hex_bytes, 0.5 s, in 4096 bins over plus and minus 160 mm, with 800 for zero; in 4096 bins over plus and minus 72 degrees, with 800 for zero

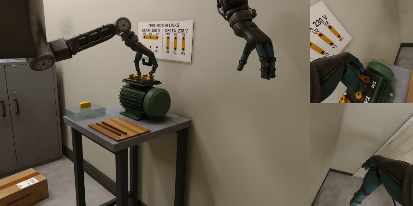R 288 94 733, 2 100 4, 41 3 -91, 96, tips 15 -12 123, 21 106 124, 4 106 125, -13 107 122. L -39 166 1147, -1 100 1, -99 -1 -17, 36, tips 12 -20 124, 24 -70 125, 6 -71 125, -10 -40 66. Base. Camera 370, 1 26 97, 100 -2 0

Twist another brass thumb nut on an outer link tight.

8008008008008008000008008008008008008008008008008008008007396B980A8028041BBAC580C7EB7FD80080080080080E7FD800800800800800800
